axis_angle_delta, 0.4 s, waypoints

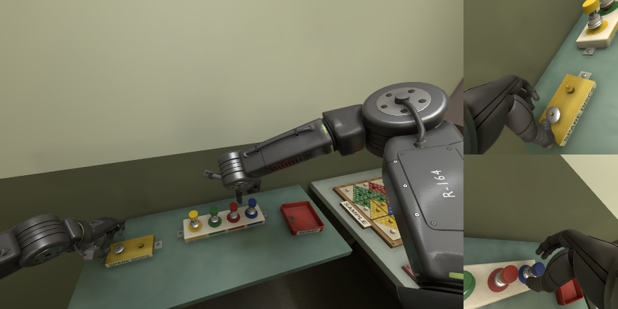R 519 -168 884, 0 1 -100, 75 -67 -1, 40, tips 12 13 104, 20 65 106, 5 66 105, -9 34 55, -18 33 50. L 504 217 817, 0 0 -100, -92 40 0, 23, tips 13 -14 90, 14 -64 92, 5 -37 62, -8 -34 55, -18 -33 50. Base. Camera 139 -23 1317, 80 -22 -56, -27 -96 0

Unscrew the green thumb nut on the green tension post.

right position: 0.0 8.7 -0.5; rotation: -0.02 0.01 -1.00 24.5; gripper: 4.0; thumb: 0.0 0.0 0.0; index: 0.0 0.0 0.0; middle: 0.0 0.0 -0.1; ring: 0.0 0.0 0.0; little: 0.0 0.0 0.0
left position: 0.0 0.1 0.0; gripper: 2.4; thumb: 0.0 0.1 0.0; index: 0.0 0.0 0.0; middle: 0.0 0.0 -0.1; ring: 0.0 0.0 0.0; little: 0.0 0.0 0.0
